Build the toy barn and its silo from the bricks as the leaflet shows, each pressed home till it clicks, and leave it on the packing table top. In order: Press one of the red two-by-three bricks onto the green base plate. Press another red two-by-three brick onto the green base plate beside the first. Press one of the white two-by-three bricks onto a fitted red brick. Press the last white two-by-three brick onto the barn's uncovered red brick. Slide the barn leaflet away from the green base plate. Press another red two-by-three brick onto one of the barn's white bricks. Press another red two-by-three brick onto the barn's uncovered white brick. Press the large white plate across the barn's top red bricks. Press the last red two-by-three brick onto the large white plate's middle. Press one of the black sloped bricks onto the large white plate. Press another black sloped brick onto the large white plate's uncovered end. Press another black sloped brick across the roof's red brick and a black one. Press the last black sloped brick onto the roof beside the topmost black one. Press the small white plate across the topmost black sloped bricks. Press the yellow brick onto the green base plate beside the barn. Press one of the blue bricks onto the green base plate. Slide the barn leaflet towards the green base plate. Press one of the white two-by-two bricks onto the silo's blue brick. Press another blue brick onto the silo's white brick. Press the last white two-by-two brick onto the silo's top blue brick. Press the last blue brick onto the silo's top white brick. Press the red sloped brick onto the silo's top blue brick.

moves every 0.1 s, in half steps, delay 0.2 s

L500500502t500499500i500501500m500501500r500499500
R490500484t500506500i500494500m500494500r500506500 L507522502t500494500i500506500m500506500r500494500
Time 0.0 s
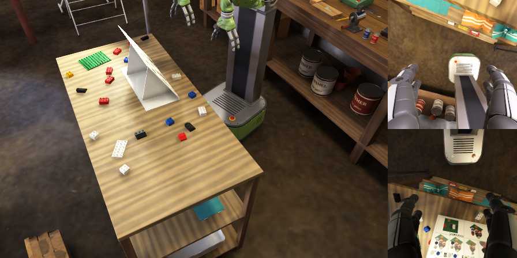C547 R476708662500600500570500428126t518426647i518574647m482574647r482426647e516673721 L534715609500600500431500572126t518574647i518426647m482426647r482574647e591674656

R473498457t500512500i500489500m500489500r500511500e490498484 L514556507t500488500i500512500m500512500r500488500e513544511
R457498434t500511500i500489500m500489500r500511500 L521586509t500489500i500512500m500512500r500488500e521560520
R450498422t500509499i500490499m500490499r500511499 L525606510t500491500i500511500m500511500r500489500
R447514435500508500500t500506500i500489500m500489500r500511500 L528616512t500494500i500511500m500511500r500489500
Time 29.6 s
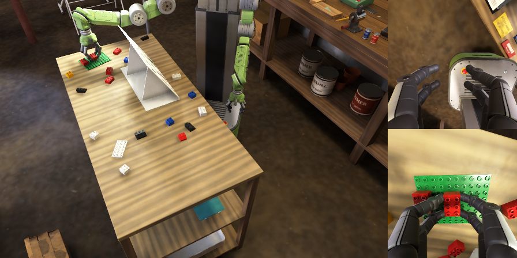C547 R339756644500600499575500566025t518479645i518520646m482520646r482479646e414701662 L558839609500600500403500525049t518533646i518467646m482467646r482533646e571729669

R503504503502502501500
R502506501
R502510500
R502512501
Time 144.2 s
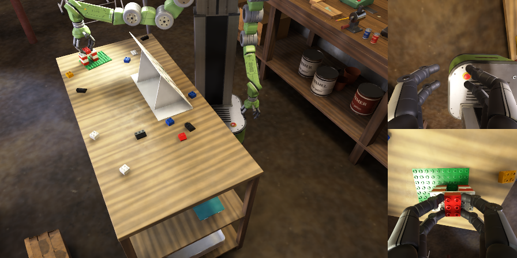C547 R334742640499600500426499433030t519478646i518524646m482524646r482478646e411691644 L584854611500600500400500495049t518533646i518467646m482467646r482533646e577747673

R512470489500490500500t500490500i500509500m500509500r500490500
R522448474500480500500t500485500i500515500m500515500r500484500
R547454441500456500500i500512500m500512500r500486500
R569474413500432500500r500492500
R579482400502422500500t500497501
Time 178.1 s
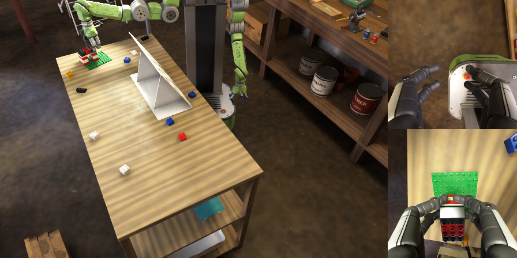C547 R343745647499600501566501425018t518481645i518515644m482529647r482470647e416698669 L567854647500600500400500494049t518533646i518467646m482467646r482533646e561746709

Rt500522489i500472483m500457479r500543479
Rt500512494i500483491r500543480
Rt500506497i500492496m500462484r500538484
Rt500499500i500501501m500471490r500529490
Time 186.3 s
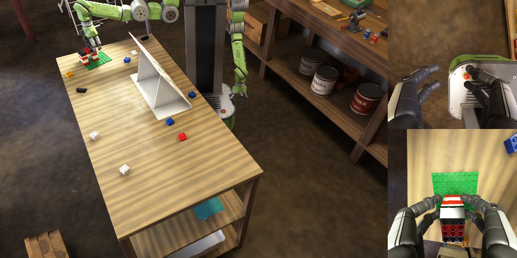C547 R343745647500600501566501425054t518463646i518533647m482534646r482466646e416697669 L567854647500600500400500494049t518533646i518467646m482467646r482533646e561746709

R503444497500498500500r500500501
R503430477498492500500t500501500m500499500r500501500
R500434449494486501500t500501500
R499464420492480502500t500501500i500499500
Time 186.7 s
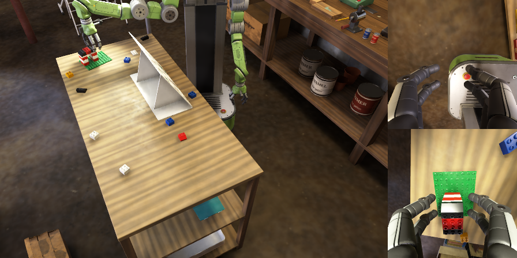C547 R343735645499600500568501427062t518461647i518539647m482538647r482461647e415691668 L567854647500600500400500494049t518533646i518467646m482467646r482533646e561746709

R500502399490474500500t500501500
R500524389488470503500
R499530385489468505500
R499532387489470505500
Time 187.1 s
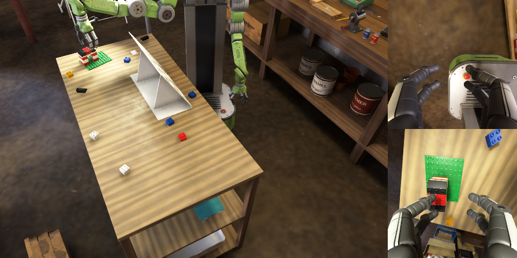C547 R343733627499600494579497439061t518462647i518539647m482538646r482462647e411690659 L567854647500600500400500494049t518533646i518467646m482467646r482533646e561746709

R499532387487470505500e486506452
R499532387485470508500
R499530387485470508500
R497530387488470509500
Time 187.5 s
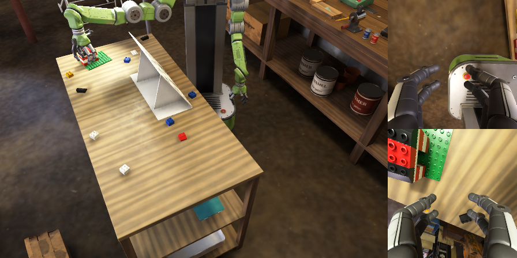C547 R342741599499599485592496462061t518462647i518539647m482538646r482462647e408691648 L567854647500600500400500494049t518533646i518467646m482467646r482533646e561747709

R497532387488470509500
R499528402488474509500
R499520422490480509500
R499512455491490506500
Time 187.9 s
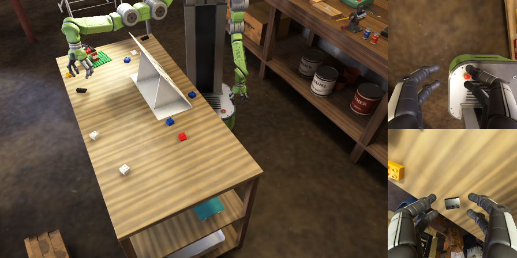C547 R341748575498598478599498483061t518462647i518539647m482538646r482462647e404688636 L567854647500600500400500494049t518533646i518467646m482467646r482533646e561747709

R501502485495496503500
hold
R500498502
hold
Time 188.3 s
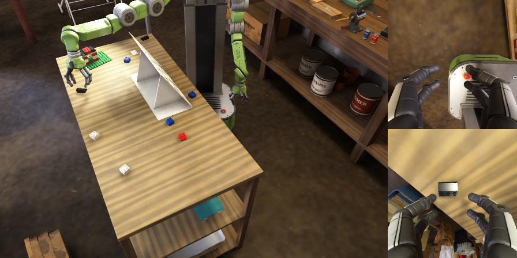C547 R341749568497597475599500488061t518462647i518539647m482538646r482462647e403686633 L567854647500600500400500494049t518533646i518467646m482467646r482533646e561746709

hold
hold
B502497500
B504492500
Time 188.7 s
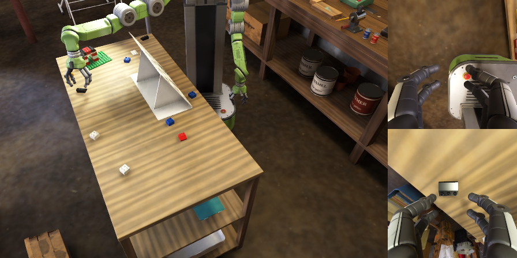C547 R341749568497597475599500488061t518462647i518539647m482538646r482462647e403686633 L567854647500600500400500494049t518533646i518467646m482467646r482533646e561747709

B505491500
hold
hold
hold
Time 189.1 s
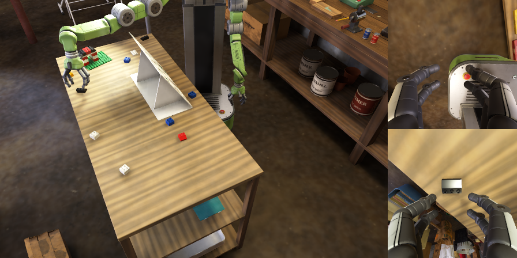C547 R338750566497597475599500488061t518462647i518539647m482538646r482462647e400686632 L564854645500600500400500494049t518533646i518467646m482467646r482533646e558747707

hold
hold
hold
hold
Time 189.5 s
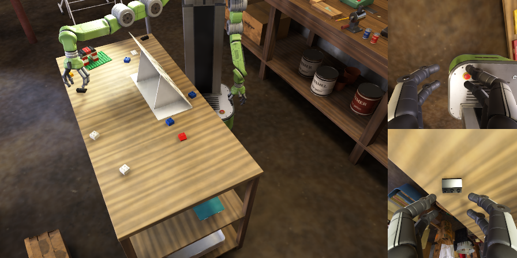C547 R339749567496597474599501488061t518462647i518539647m482538646r482462647e401686632 L565854646500600500400500494049t518533646i518467646m482467646r482533646e558746708

hold
hold
hold
R503516503
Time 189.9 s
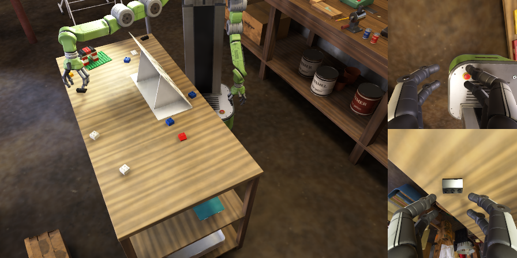C547 R338749567497597475599500488061t518462647i518539647m482538646r482462647e400686632 L565854645500600500400500494049t518533646i518467646m482467646r482533646e558747708

R503536503
R503544503
R503538503
R503522503
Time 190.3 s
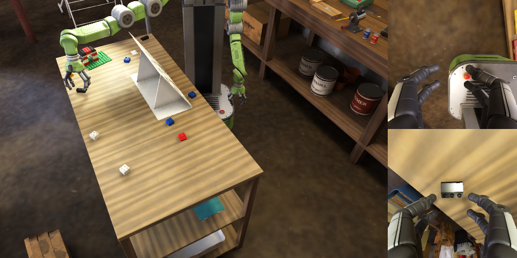C547 R339756567497597475599500488061t518462647i518539647m482538646r482462647e400688632 L565854645500600500400500494049t518533646i518467646m482467646r482533646e558747708

hold
hold
hold
hold
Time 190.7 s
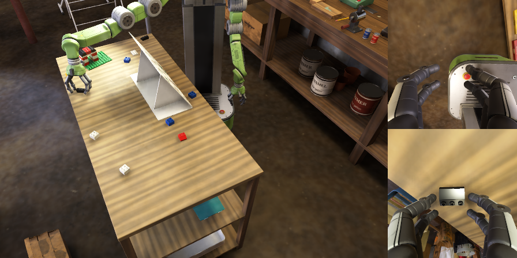C547 R339759567497597475599500488061t518462647i518539647m482538646r482462647e400690632 L565854645500600500400500494049t518533646i518467646m482467646r482533646e558746708

Rt500506500i500494500m500495500r500506500
Rt500511500i500489500m500489500r500511500
Rt500512500i500488500m500488500r500512500
Rt500512500i500488500m500488500r500512500
Rt500499500i500500499m500488500r500512500
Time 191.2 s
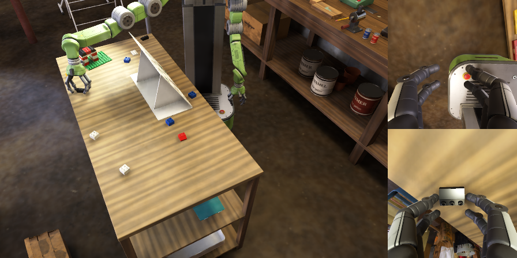C547 R339759567497597475599500488045t518470647i518531647m482530647r482470647e400690632 L565854645500600500400500494049t518533646i518467646m482467646r482533646e558747708

Ri500500499m500488500r500512500
Rt500509498i500488497m500494498r500507498
Rt500522493i500472491m500482491r500519491
Rt500532487i500459482m500471482r500530482
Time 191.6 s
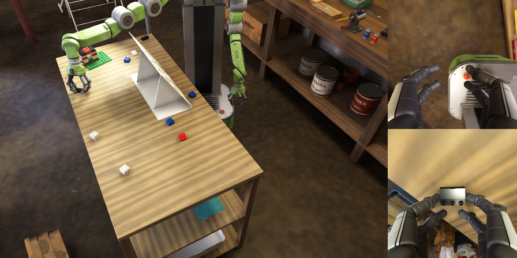C547 R339759567497597475599500488043t518471647i518531647m482516645r482484646e400690632 L565854645500600500400500494049t518533646i518467646m482467646r482533646e558747708

R502492501t500532486i500455480m500472483r500528483
R501464506t500533486i500454478m500479488r500520488
R501438514500502500500t500532487m500480490
R500430541500512500500
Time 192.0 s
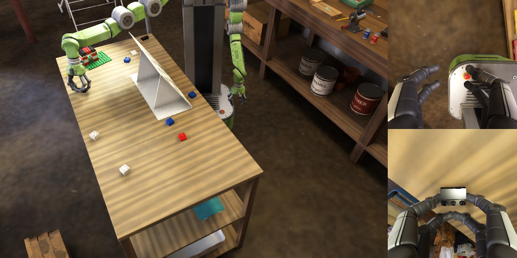C547 R338754567496597474599501488040t518474646i518531646m482505639r482495640e401689632 L565854645500600500400500494049t518533646i518467646m482467646r482533646e558747708

R500436574502522500500i500454479
R496450602501528498500
R495464614501532498500
R495470621504534499500e521522561 Le498500500
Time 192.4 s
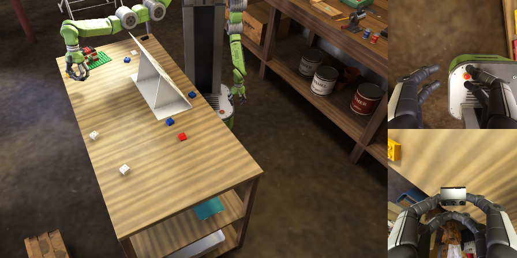C547 R338742584492597475596500471040t518474646i518531646m482505640r482495640e404695641 L565854645500600500400500494049t518533646i518467646m482467646r482533646e558746708

R495470621504534499500e519516559
R495470621501534498500e514514558
R495472621500534498500e516508556 Le501500498
R493472621500534500500
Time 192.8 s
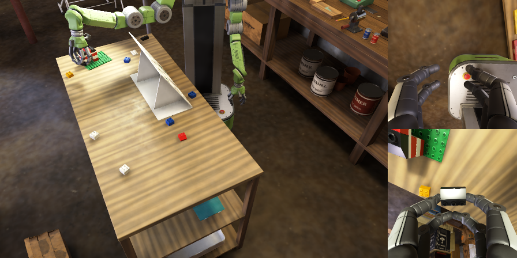C547 R336736610487597478585500448040t518474646i518531646m482505640r482495640e409700655 L565854645500600500400500494049t518533646i518467646m482467646r482533646e558746707

R492474619502534500500
R494478609502532500500
R496488594500526500500
R498508558500516500500
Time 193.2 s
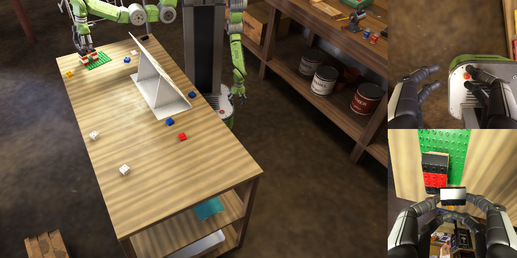C547 R335731632482597481572500431040t518474646i518531646m482505640r482495640e413701666 L565854645500600500400500494049t518533646i518467646m482467646r482533646e558746707

R499526523
R501522504
hold
R502500501
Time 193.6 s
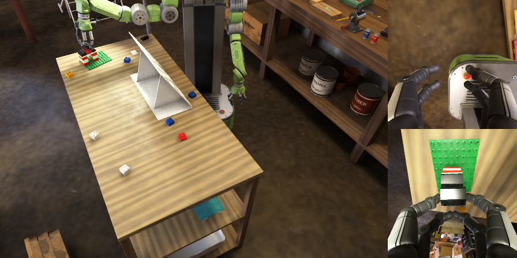C547 R334734639480597483567500426040t518474646i518531646m482505640r482495640e414704669 L565854645500600500400500494049t518533646i518467646m482467646r482533646e558746707

hold
R500498502
R499500502500502500500
R499504502
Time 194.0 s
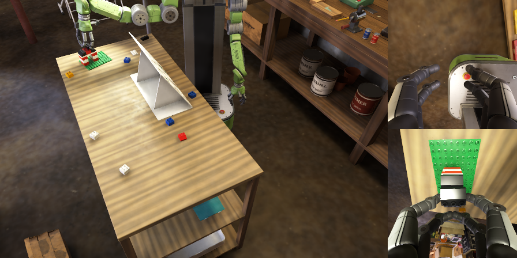C547 R334734639480597483567500426040t518474646i518531646m482505640r482495640e414704669 L565854645500600500400500494049t518533646i518467646m482467646r482533646e558746707

R500504502
R500502502
R502504501
R502504501
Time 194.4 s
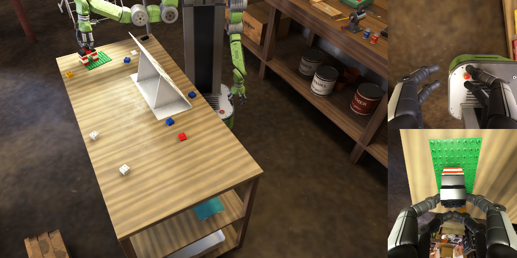C547 R333736640480597483567500425040t518474646i518531646m482505640r482495640e414705669 L565854645500600500400500494049t518533646i518467646m482467646r482533646e558746707

R502508501
R502512501
R502522501
R502532501
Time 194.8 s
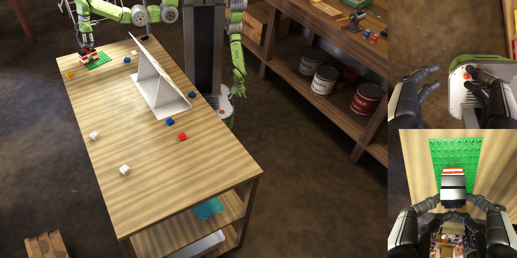C547 R334736640480596483567501425040t518474646i518531646m482505640r482495640e415706669 L565854645500600500400500494049t518533646i518467646m482467646r482533646e558746707

R502532501
hold
R500516500
R500506500
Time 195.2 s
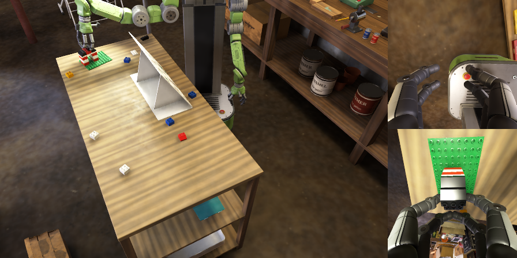C547 R334737640480596483566501425040t518474646i518531646m482505640r482495640e415707669 L565854645500600500400500494049t518533646i518467646m482467646r482533646e558746707

R502506501
R502506501
hold
hold
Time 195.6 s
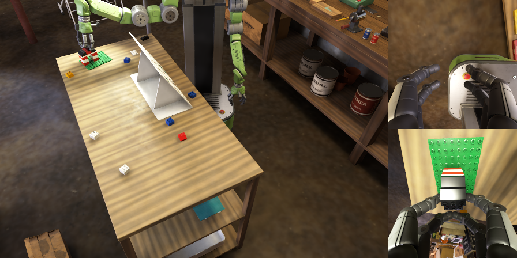C547 R334737640480597483566500425040t518474646i518531646m482505640r482495640e415706669 L565854645500600500400500494049t518533646i518467646m482467646r482533646e558746707

R502502501t500517495i500475493m500490495r500511495
R502498501t500501500i500499500m500499500r500501500
Rt500499500i500501500m500501500r500499500
Rt500499500i500501500m500501500r500499500
Rt500498500i500501500m500501500r500499500
R502494501t500498500i500501500m500502500r500498500
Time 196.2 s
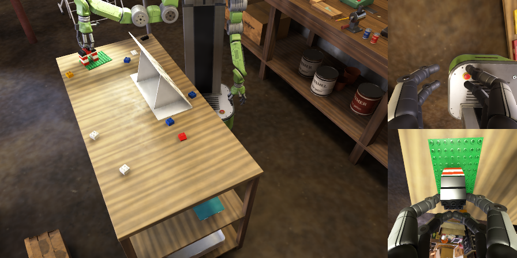C547 R334737640481597483567500425046t518472647i518533647m482507641r482493641e415706669 L565854645500600500400500494049t518533646i518467646m482467646r482533646e558746707

R511472510500506500500t500491500i500508500m500516503r500484503
R524456523501516498500t500488500i500511500m500526505r500474505
R551476547503532497500t500492500i500509500m500525504r500475504
R577506570505548495500t500498500i500503500m500517502r500483502
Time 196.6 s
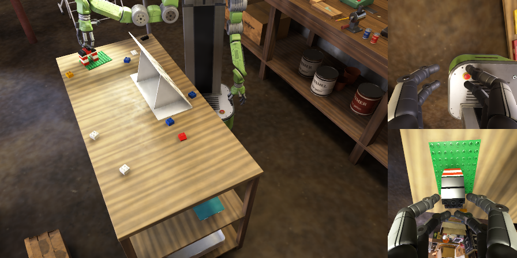C547 R336732642480597485562500422059t518464647i518539647m482519644r482480644e416704670 L565854645500600500400500494049t518533646i518467646m482467646r482533646e558746707

R587518579505554495500i500498500m500509501
R590520581505556497500i500496500r500496501
R590524581505558497500i500496500e580540526 Le500502500
R590524581506558499500i500497500e582538523
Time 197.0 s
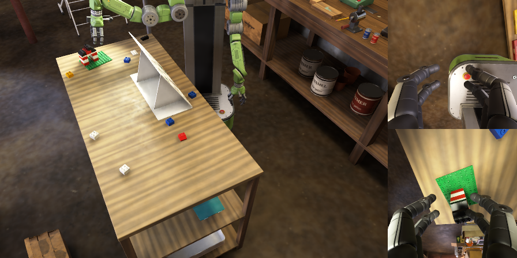C547 R353735658478597495529502404064t518461647i518541647m482537646r482464646e433711676 L565854645500600500400500494049t518533646i518467646m482467646r482533646e558746707

R588524581506556501500m500501500r500499500e586532522 Le499502502
R588524581505556503500
R588524581505558503500
R590524581505558505500
